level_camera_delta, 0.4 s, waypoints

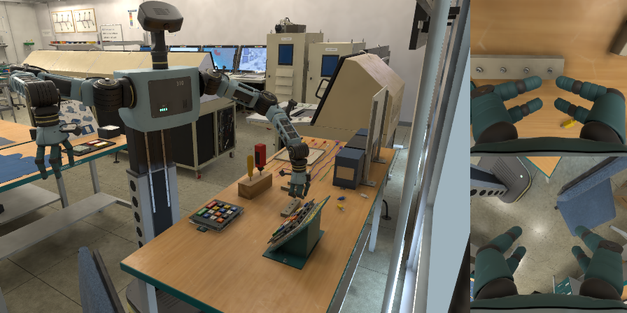R -531 358 887, 1 100 0, 7 0 -100, 78, tips 19 -47 131, 19 47 131, -19 47 131, -19 -47 131. L 276 669 1262, 7 100 -4, 50 0 87, 16, tips 19 16 109, 19 -16 109, -19 -16 109, -19 16 109. Base. Camera 703, 0 35 94, 100 1 0

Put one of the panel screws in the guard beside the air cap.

R500500500500500500501t500500500i500500500m500500500r500499500 L501521502499500499499t500500500i500500500m500500500r500500500 B500500500
